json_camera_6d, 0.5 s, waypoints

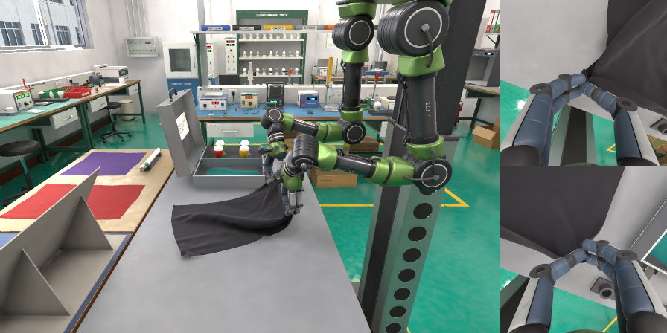R 89 43 1221, -15 93 34, -54 -36 76, 0, tips 0 -4 140, 12 7 144, -12 8 144. L 128 143 979, 1 92 38, -36 -35 86, 0, tips 0 3 140, 12 -6 144, -12 -8 145. Base. Camera 634, -1 -92 -39
{"right": {"position": [0.089, 0.043, 1.221], "rotation": [-0.831, 0.066, -0.553, -0.536, -0.364, 0.762], "gripper": 0.000, "thumb": [0.000, -0.004, 0.140], "index": [0.012, 0.007, 0.144], "middle": [-0.012, 0.008, 0.144]}, "left": {"position": [0.128, 0.143, 0.979], "rotation": [-0.932, 0.143, -0.334, -0.364, -0.353, 0.862], "gripper": 0.000, "thumb": [0.000, 0.003, 0.140], "index": [0.012, -0.006, 0.144], "middle": [-0.012, -0.008, 0.145]}, "base": [0.000, 0.000, 0.000]}

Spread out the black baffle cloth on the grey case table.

{"right": {"position": [0.167, 0.113, 1.269], "rotation": [-0.771, 0.243, -0.589, -0.637, -0.297, 0.711], "gripper": 0.000, "thumb": [0.000, 0.012, 0.131], "index": [0.012, -0.009, 0.136], "middle": [-0.012, -0.008, 0.136]}, "left": {"position": [0.208, 0.217, 1.016], "rotation": [-0.931, 0.142, -0.335, -0.364, -0.354, 0.861], "gripper": 0.000, "thumb": [0.000, -0.013, 0.131], "index": [0.012, 0.008, 0.137], "middle": [-0.012, 0.009, 0.136]}, "base": [0.000, 0.000, 0.000]}
